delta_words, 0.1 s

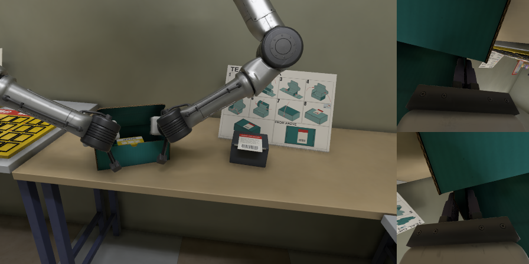R -102 347 782, -30 41 86, -95 -9 -29, 22. L -283 348 711, -36 41 84, -90 9 -43, 2. Base. Camera 457, 2 42 91, 100 -5 0

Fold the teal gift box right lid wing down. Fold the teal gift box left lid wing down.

R right 0 tipaway 0 open 5 L right 0 tipaway 0 close 2 B500500500
